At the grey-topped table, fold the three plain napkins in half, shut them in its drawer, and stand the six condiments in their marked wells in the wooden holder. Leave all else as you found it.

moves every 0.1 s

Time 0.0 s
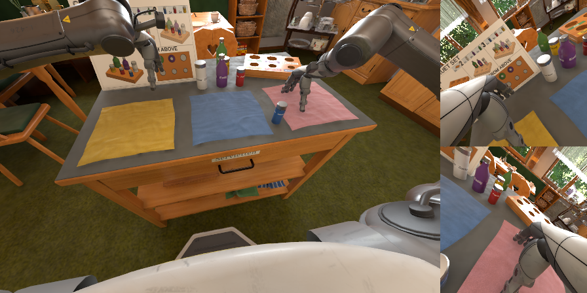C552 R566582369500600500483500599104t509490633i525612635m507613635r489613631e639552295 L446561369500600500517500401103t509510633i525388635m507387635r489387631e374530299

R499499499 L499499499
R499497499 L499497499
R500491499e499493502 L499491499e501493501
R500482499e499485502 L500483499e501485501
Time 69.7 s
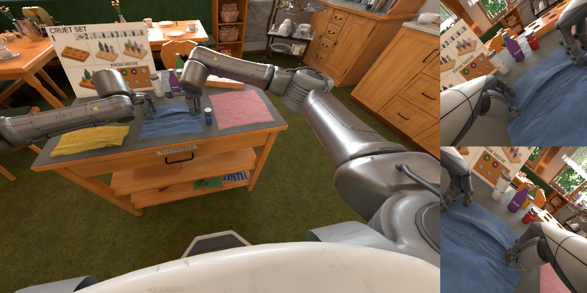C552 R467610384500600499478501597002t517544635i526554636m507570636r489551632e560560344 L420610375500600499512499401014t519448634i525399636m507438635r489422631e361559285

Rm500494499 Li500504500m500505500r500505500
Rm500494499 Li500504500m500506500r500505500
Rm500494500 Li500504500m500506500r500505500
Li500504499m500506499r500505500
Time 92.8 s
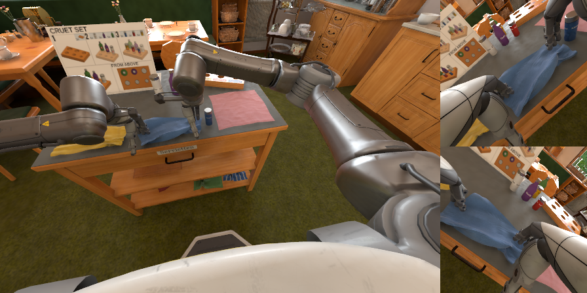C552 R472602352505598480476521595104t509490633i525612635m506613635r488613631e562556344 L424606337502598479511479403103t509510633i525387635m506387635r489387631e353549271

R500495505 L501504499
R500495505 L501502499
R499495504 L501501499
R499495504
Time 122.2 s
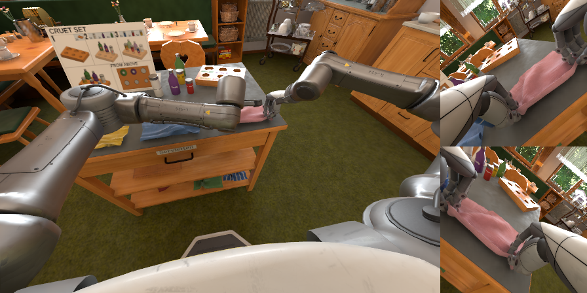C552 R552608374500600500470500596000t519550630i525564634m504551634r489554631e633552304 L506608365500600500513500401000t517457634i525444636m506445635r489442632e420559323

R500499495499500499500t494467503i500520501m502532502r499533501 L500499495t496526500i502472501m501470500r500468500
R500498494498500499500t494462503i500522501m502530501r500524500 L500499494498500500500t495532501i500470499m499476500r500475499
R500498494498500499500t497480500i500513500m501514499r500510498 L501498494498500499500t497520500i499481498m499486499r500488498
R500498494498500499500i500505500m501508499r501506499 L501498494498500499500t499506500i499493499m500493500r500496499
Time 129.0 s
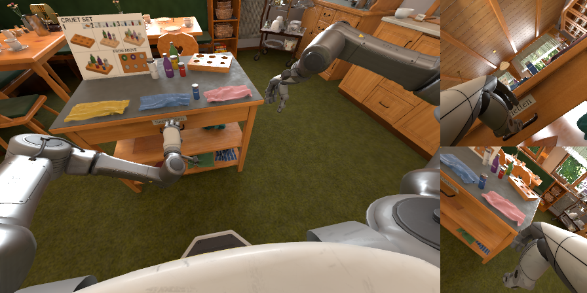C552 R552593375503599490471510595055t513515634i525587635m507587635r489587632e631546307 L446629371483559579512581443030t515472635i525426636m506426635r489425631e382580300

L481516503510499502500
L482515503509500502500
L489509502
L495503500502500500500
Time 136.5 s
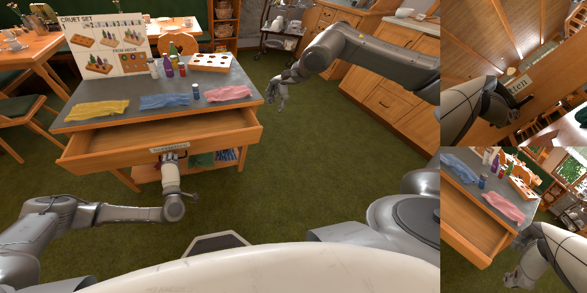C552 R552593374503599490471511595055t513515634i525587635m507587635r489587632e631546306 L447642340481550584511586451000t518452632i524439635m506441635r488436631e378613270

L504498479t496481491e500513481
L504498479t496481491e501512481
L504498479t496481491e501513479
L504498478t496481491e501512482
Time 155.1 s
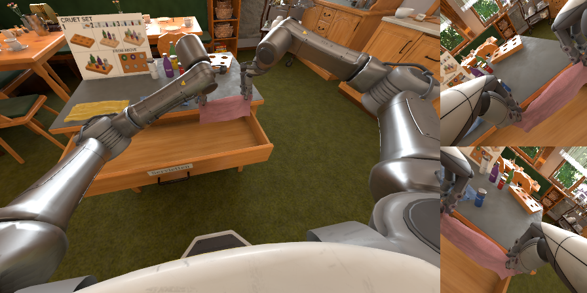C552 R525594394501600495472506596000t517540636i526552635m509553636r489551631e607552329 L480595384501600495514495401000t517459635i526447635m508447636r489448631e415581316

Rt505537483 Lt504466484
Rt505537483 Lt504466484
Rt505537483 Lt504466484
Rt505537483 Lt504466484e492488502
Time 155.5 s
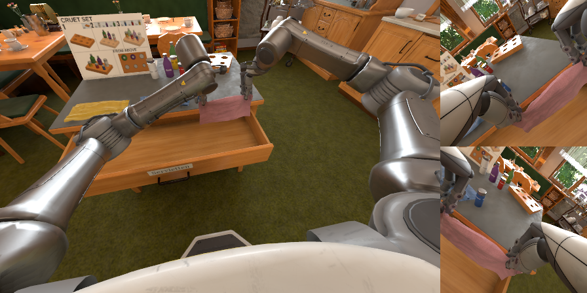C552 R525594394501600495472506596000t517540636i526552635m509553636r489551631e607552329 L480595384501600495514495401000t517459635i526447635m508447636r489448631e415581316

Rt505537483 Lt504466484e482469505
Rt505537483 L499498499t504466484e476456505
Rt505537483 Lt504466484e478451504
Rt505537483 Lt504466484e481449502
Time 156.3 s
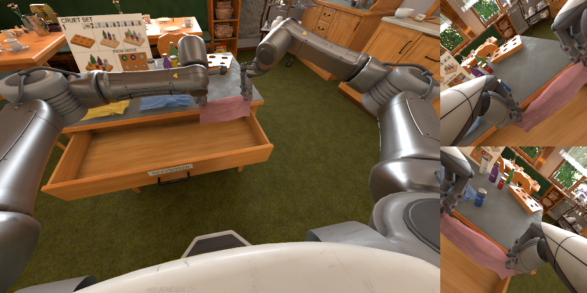C552 R526595394501600495472506596000t517540636i526552635m509553636r489551631e607553329 L480595384500600495515495401000t517459635i526447635m508447636r489448631e403549318

Rt505537483 L499499499t504466484
Rt505537483 Lt504466484
Rt505537483 Lt504466484
Rt505537483 Lt504466484
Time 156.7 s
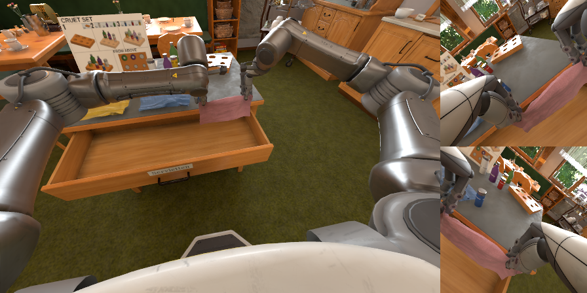C552 R525595394501600495472506596000t517540636i526552635m509553636r489551631e607553329 L480595384501600495515495401000t517459635i526447635m508447636r489448631e403549318

Rt505537483 Lt504466484
Rt505537483 Lt504466484
R499501499t505537483 L499501499t504466484
R499510499t505537483 L499509499t504466484
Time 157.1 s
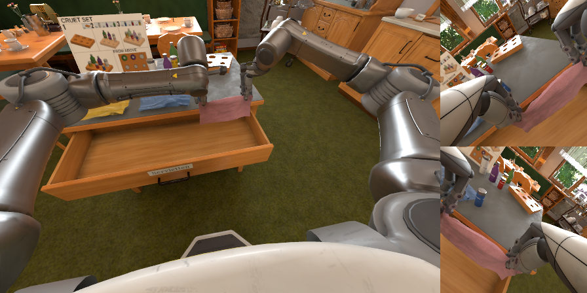C552 R525595394501600495472506596000t517540636i526552635m509553636r489551631e607553329 L480595384501600495514495401000t517459635i526447635m508447636r489448631e403549318

R498519499t505537483 L499518499499500500500t504466484e501509500
R498523499t505537483 L499523499t504466484e501511500
R499522499499500499500t505537483 L499523499499500499500t504466484
R499520498t505537483 L500521498499500499500t504466484
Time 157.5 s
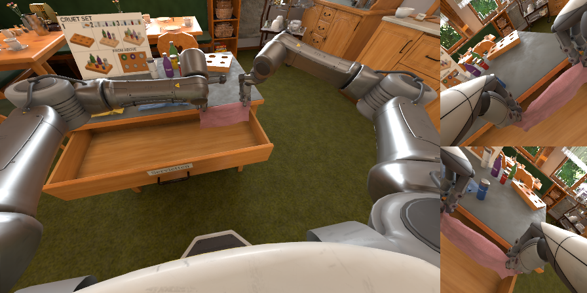C552 R525604394502600493472507596000t517540636i526552635m509553636r489551631e607556328 L480604384501600493514493401000t517459635i526447635m508447636r489448631e403553318

R498519499t505537483 L499520498t504466484
R499519499499500500500t505537483 L499519499499500500500t504466484
R500518498498500499500t505537483 L499519499498500500500t504466484
R500516496498500499500t505537483 L500517497498500500500t504466484
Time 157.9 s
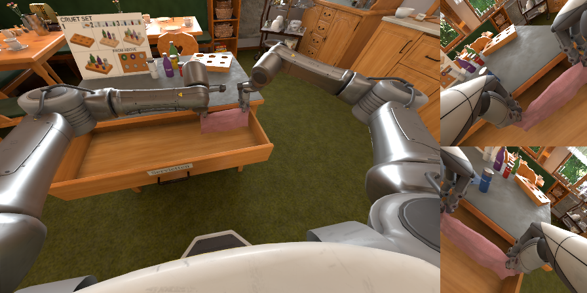C552 R525612393503600491472509596000t517540636i526552635m509553636r489551631e606560328 L480612383501600491514491401000t517459635i526447635m508447636r489448631e404558318

R500515494498500499500t505537483 L500516494498500499500t504466484
R501515490497500500500t505537483 L501515490497500499500t504466484
R502514487497500499500t505537483 L502514487497500499500t504466484
R503514486497500499500t505537483 L503513485497500500500t504466484
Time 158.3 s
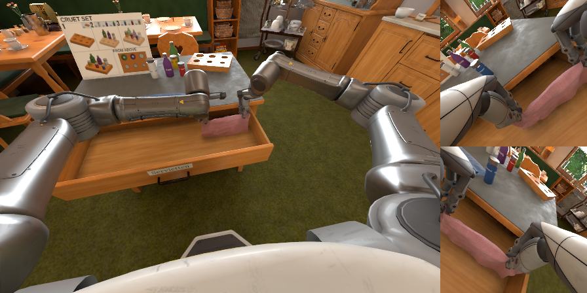C552 R526619390504599488472513595000t517540636i526552635m509553636r489551631e607563328 L481619379502599487514487402000t517459635i526447635m508446636r489448631e404562317

R502513485497500499500t505537483 L503513485496500500500t504466484e501505499
R502513485496500499500t505537483 L503514485496500499500t504466484
R502513486496500499500t505537483 L502514486496500499500t504466484
R502514485496500499500t505537483 L502514485496500499500t504466484
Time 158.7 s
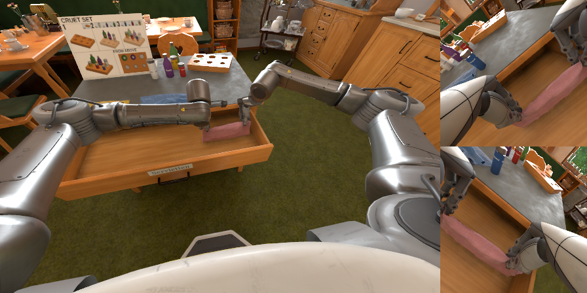C552 R527625384505598482473518594000t517540636i526552635m509553636r489551631e608565327 L482625374503598482514481403000t517459635i526447635m508446636r489448631e404565317

R503513485496500499500t505537483 L502513485496500499500t504466484
R503513484496500498500t505537483 L503513484496500500500t504466484
R503512484496500498500t505537483 L503513484496500500500t504466484
R503512483496500499500t505537483 L503513483496500499500t504466484
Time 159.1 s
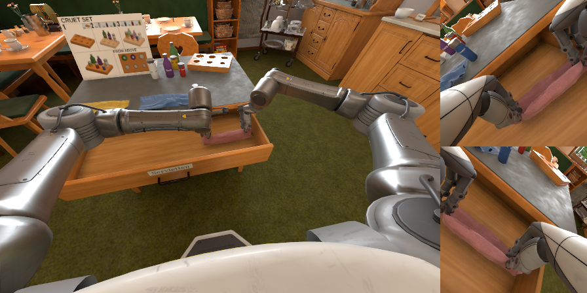C552 R529631377507597477473524593000t517540636i526552635m509553636r489551631e609567325 L483631367503597476514476404000t517459635i526447635m508446636r489448631e404569316

R503512483496500499500t505537483e502511496 L502512483496500499500t504466484
R503513483496500499500t505537483e502511496 L503512483496500500500t504466484
R502512483497500499500t505537483 L503512482496500500500t504466484
R503511483497500499500t505537483 L503512482497500499500t504466484
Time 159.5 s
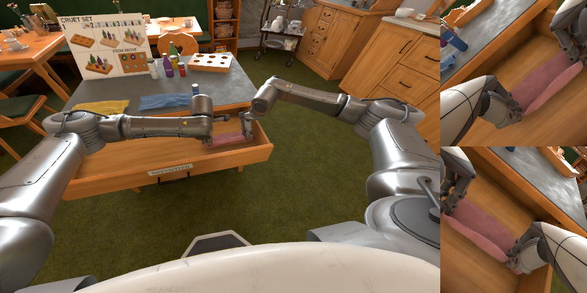C552 R530636370508596472473529592000t517540636i526552635m509553636r489551631e611570323 L485636360504596471514471405000t517459635i526447635m508446636r489448631e403573315

R503510483497500499500t505537483 L503510483497500499500t504466484e500507498
R503509483497500499500t505537483 L503509484t504466484e501504499
R503508484497500499500t505537483 L504507484497500500500t504466484
R503507484t505537483 L503507485t504466484
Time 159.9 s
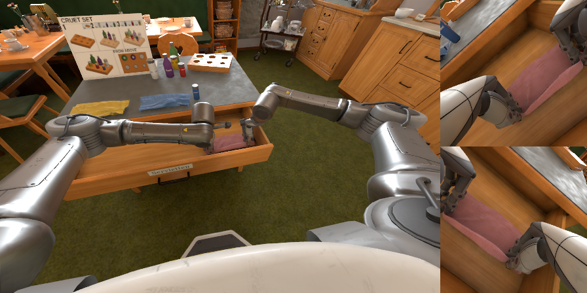C552 R532641364509594468474533591000t517540636i526552635m509553636r489551631e613572321 L486640354505594467514467407000t517458635i526447635m508446636r489448631e403575314

R502505486498500499500t505537483 L502505486498500499500t504466484
R501502491t505537483 L501503491t504466484
Rt505537483 L500500497499500500500t504466484
Rt505537483 Lt504466484
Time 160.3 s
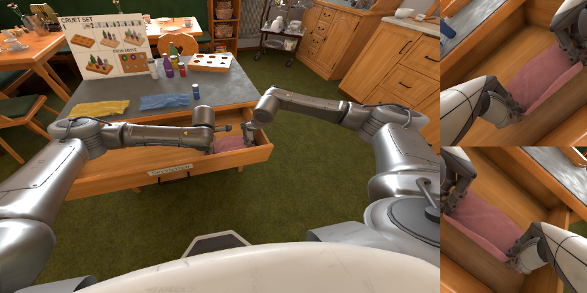C552 R532642361510594467474534590000t517540636i526552635m509553636r489551631e614572321 L487642351505594466514465407000t517458635i526447635m508446636r489448631e403577314

Rt505537483 Lt504466484
Rt505537483 L499499499t504466484
R499498499499500500500t504534485i494485493m497491495r500502501 L499498498t504469486i495516492m498509495r500499500
R500497497497500499500t502518492i499501500m498501497r500509501 L499498496497500499500t501485493i499500499m498498498r500491501
R500497495495500499500t499496498i500513501m499514499r500517501 L500497495495500499500t499505498i500488500m499488499r500484501
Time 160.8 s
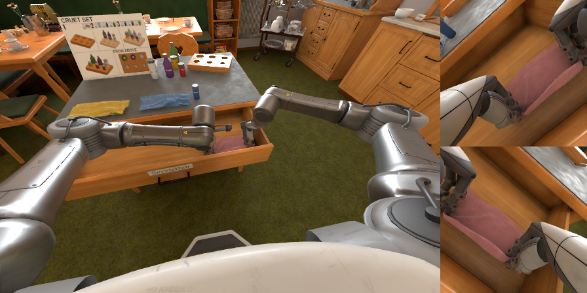C552 R532641361510593465474536589000t517542635i527553635m507554636r489554632e613572321 L487641350505593465514464408000t517457634i525445636m508445636r489446632e403577314

R500496494494500498500t498486499i499517500m499516500r500519500 L500497495494500499500t498515500i500483501m499483500r500481500
R500496495494500498500t497481500i498519499m499515500 L500496495494500499500t497519501i499483500m499483500
R500496495494500498500t498489500i498512499m499509500r500507499 L500496494493500499500t498511501m499491500r500493499
R500497494494500498500i499505500 L500496494493500499500i500496499
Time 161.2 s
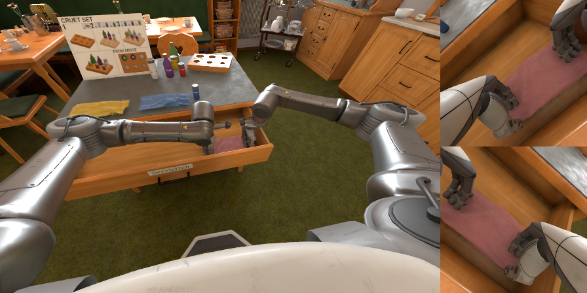C552 R533640358512590457475544586029t515527634i525574635m506572635r489573631e612572322 L487640348507590456513456411030t515473634i525427636m506427635r489427631e403576314

R500497494494500498500 L501497495494501499500
R500495496 L500495497496500499500
R499492498498500499500i500499500 L500491498
R499487499 L499488499
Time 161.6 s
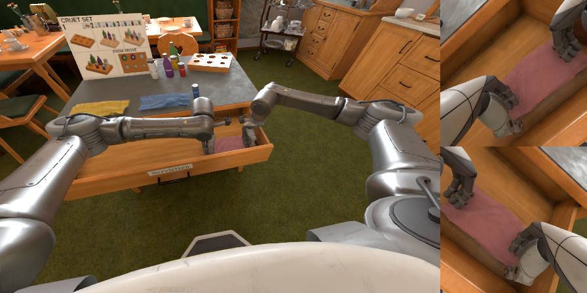C552 R533638357514587452476550583031t515527634i525574635m506574635r489574631e611571323 L488638347508587451513450414030t515473634i525426635m506426635r489426631e404575315

R499484499 L499485499
R499482501 L499483500
R499481502501500500500 L499481501
R499479503502500501500 L499479504502500500500
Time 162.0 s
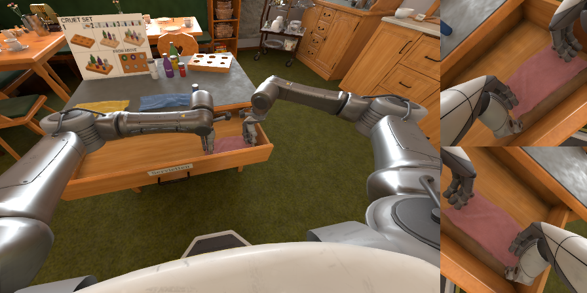C552 R533632357514587452476550583030t515527634i525574635m506574635r489574631e611568324 L487632347508587451513450414030t515473634i525426635m506426635r489426631e403571315

R499478505503500501500 L499478506503500501500
R498476508504500501500 L498476507504500501500
R497474510505500501500 L497474509505500501500e500481504
R497472511506500502500 L497473511506500501500
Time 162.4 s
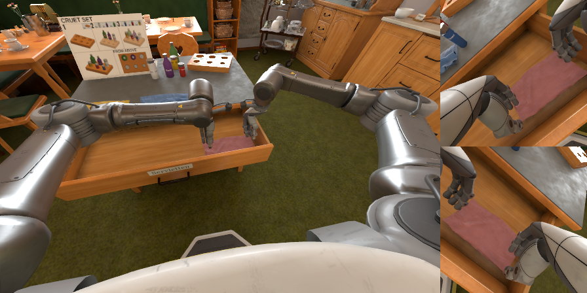C552 R532622361513589457475545586030t515527634i525574635m506574635r489574631e611563324 L487622350507589456513455412030t515473634i525426635m506426635r489426631e403565317

R497471512507500502500 L497471513507501501500
R498475511506500502500 L498475510506501501500
R498486505 L498485505504500500500
R499495501
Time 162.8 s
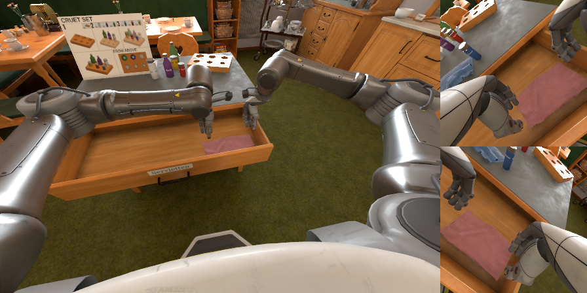C552 R531613366510593464474537589030t515527634i525574635m506574635r489574631e612558325 L486613355505593463513463408030t515473634i525426635m506426635r489426631e402559318

hold
hold
R490490502502500500500t499496500i500504500m500504500r500504500 L490490502502500500500t500503500i500497500m500496500r500496500
R481481505505500501500t499494500i500507500m500506500r500507500 L480481505504500501500t499506500i500494500m500493500r500493500
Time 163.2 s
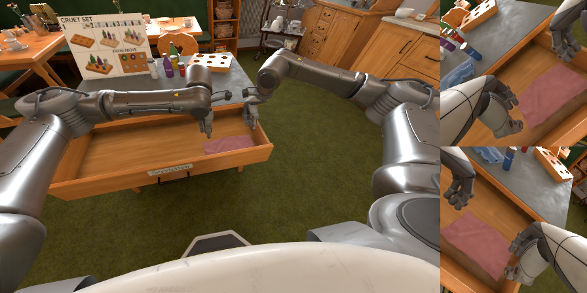C552 R530612366510593465474537589032t515526634i525574635m506575635r489575631e611558325 L485612356505593464513463408032t515473634i525425635m506425635r489425631e401558317

R474477506506500501500 L472477507506500501500
R473478506506501501500i500503500 L471479506506500501500
R472481507505501501500 L471481507505500501500
R471483508505501502500 L470483507505500501500
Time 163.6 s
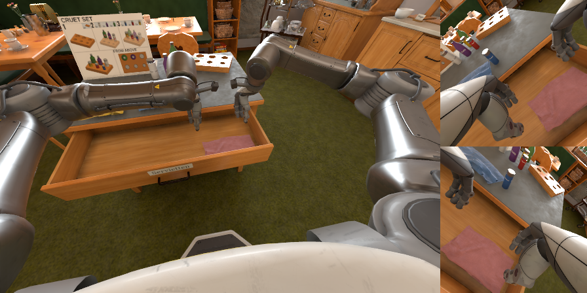C552 R520604370508596472474529592042t514521634i525580635m506580635r489581631e604555331 L474604359504596472514471405042t514479634i525420635m506419635r489419631e392553313

R469486508505500502500 L468487508505500501500
R467489508506500501500 L466489508505500501500
R464492508506500501500 L463491508505500501500e475495483
R460493508505500501500 L460493508505500500500e473494481
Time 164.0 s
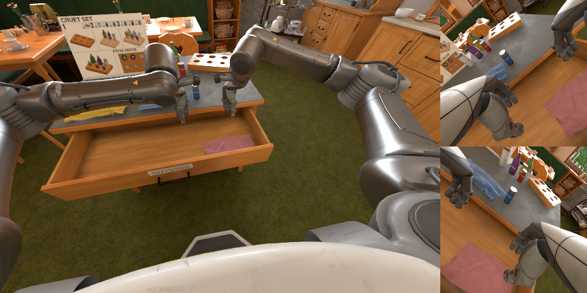C552 R506599374506598479474522594043t514521634i525580635m506580635r489581631e593553336 L460599363503598478514478403043t514479634i525420635m506419635r489419631e382551307

R456494508505500502500 L455495509505500500500
R452495508505500502500 L452495509505501501500
R449495508505500502500 L450495509505501501500
R449496508505500501500 L450496509505501501500
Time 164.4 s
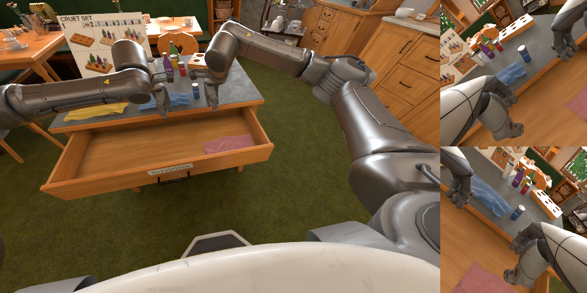C552 R487597378504599485474516595043t514521634i525580635m506580635r489581631e577552342 L441597368502599485513485402043t514479634i525420635m506419635r489419631e370548296

R452496509505500501500 L452497510504500501500
R456497511505500502500e458503505 L456497512504500501500
R463498513505500502500 L463498514504500500500
R470499514504500502500 L470498515504500500500
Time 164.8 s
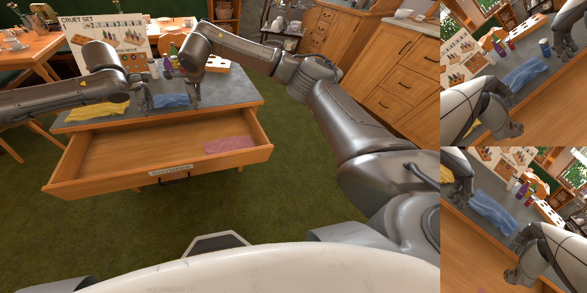C552 R469597383503600491474510596043t514521634i525580635m506580635r489581631e560553345 L423597373502600491513491401043t514479634i525420635m506419635r489419631e363549287

R477500516504500501500 L477501516504500501500
R482501519504500501500 L481500519504500501500
R485503520504500501500 L484502520503500501500
R486505520503500502500 L486504521503500501500
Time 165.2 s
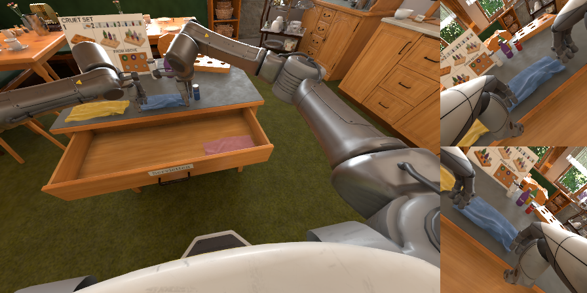C552 R459598390502600495473505596043t514521634i525580635m506580635r489581631e550552345 L413598381501600495513495401043t514479634i525420635m506419635r489419631e362550286

R487506521503500502500 L487506521503500501500
R489507523503500501500 L488507522503500500500
R491508524503500501500 L491508523503500500500
R494509523 L493508522
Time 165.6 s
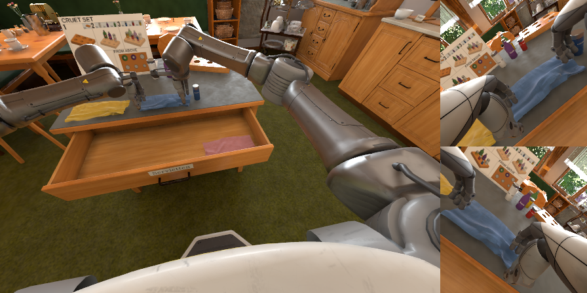C552 R454601400501600498473502596043t514521634i525580635m506580635r489581631e542553344 L408601391501600498513498401043t514479634i525420635m506419635r489419631e364553289

R498506515502500501500 L497505514502500501500
hold
hold
hold
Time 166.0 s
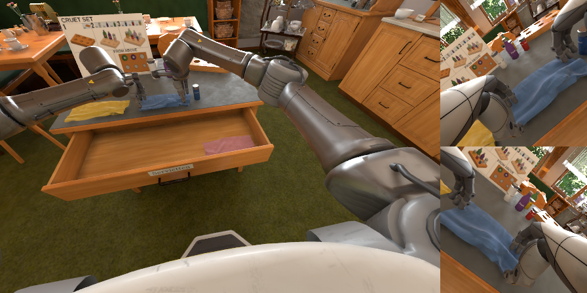C552 R453603404500600500473500596043t514521634i525580635m506580635r489581631e540554343 L407603394500600500513500401043t514479634i525420635m506419635r489419631e366555290

hold
L501499500
R502499499 L502499500e503496505
R503499499 L503498500e503498504
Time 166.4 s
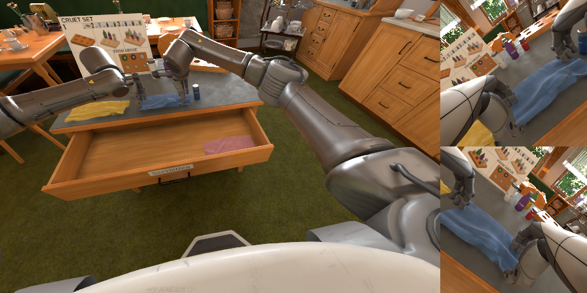C552 R453603404500600500473500596043t514521634i525580635m506580635r489581631e540554343 L407603395500600500513500401043t514479634i525420635m506419635r489419631e366554291

L503497500
hold
hold
R501505499t500499500i500501500m500501500r500501500 L502505497t500498500r500501500
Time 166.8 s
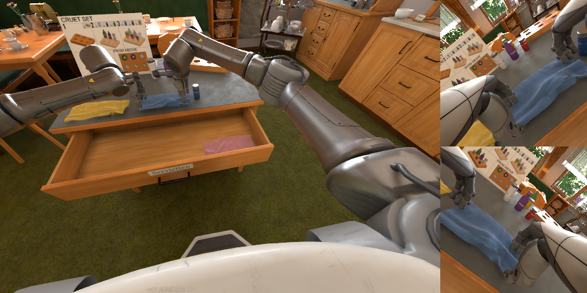C552 R453602404500600500473500596043t514521634i525580635m506580635r489581631e541554344 L408602395500600500513500401043t514479634i525420635m506419635r489419631e366553291

R502510499501500500500 L503510495501500500500t501495500i500504500m500504500r500504500
R502512499502500501500 L503512495r500505500
R502510499 L502510496501500500500i500504500m500504500
R502508499 L502508497501500500500t500497499i500501500m501500500
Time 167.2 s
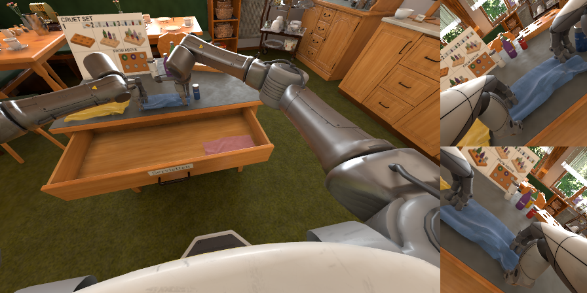C552 R454607404500600502473498596044t514521634i525581635m506581635r489582631e542556343 L408607393500600501513501401034t515474634i525424635m506423635r489424631e365556290

R501506499501500500500 L502507497t501491498i500504499m500501500
R501505499 L501505498t500501500i500500501m500499500
R501504498 L501504499t500497500i500502500m500501500
R502503499 L501503499t499505501i500499500
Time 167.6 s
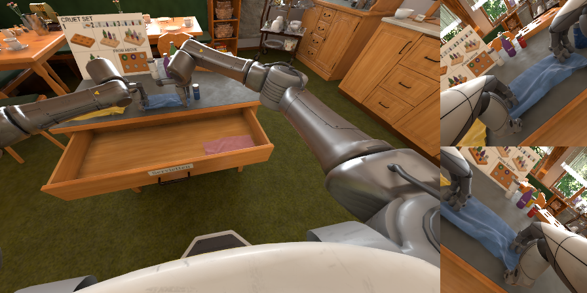C552 R454609404500600502473498596044t514520634i525581635m506581635r489582631e542558343 L408609393500600502513502401030t515471633i525425636m506423635r489424631e365558289

R501502499 L501503499
R501502499
R501501499 L501501499
hold
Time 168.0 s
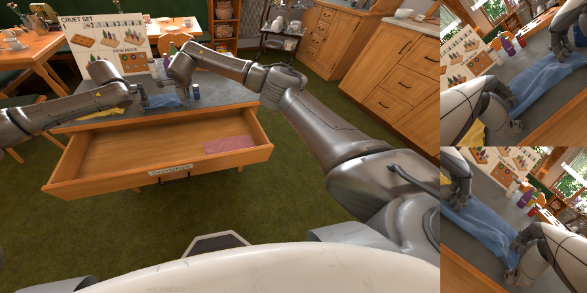C552 R453610404500600503473497596044t514520634i525581635m506581635r489582631e542558344 L408610393500600502513502401032t515473634i525425635m507424635r489424631e365559290

Rm501501500
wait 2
Rt500503500i500497500m500497500r500497500 Lt500498500i500502500m500503500r500503500
Rt501504500i500495500m500496500r500496500 Lt501496500i500504500m500504500r500505500
Rm500496500r500495500 Lm500504500
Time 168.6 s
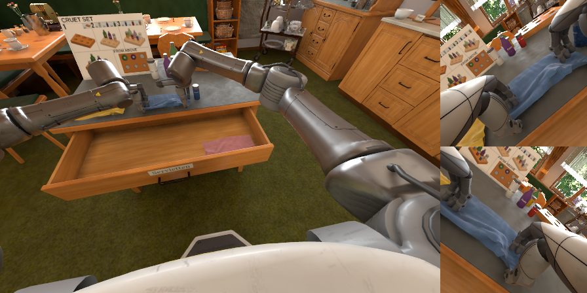C552 R453610404500600502473498596040t514522634i525578635m507578635r489579631e542558344 L408610393500600502512502401029t515473634i525428635m507427635r489428631e365559290

Rt501504500i500495500m500496500r500496500 Lt501496500i500504500m500504500r500505500
Ri500495500m500496500r500496500 Lt501495500i500504500m500504500r500505500
Rt501504500i500495500m500496500r500496500 Li500504500m500504500r500505500
Rt501504500i500495500m500496500r500496500 Lt501494500i500504500m500504500r500505500
